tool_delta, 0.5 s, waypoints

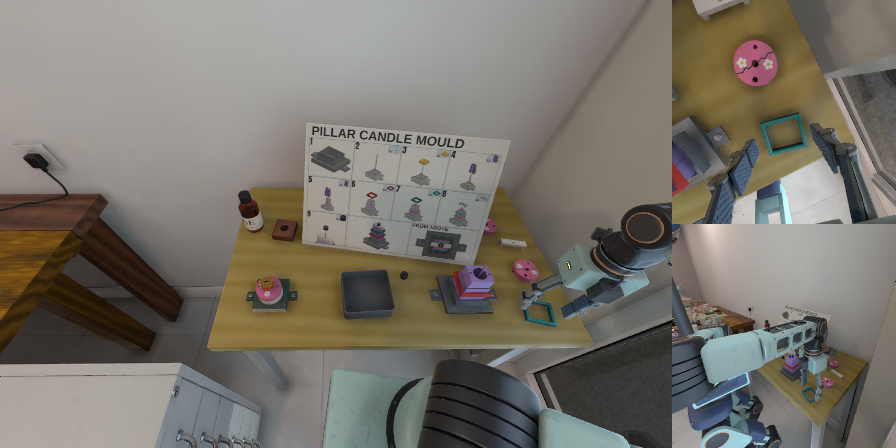R 470 579 245, 0 100 0, 97 0 -24, 78. Base. Camera 622, 0 77 64, 100 0 0

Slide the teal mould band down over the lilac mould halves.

R500500518 B500500500
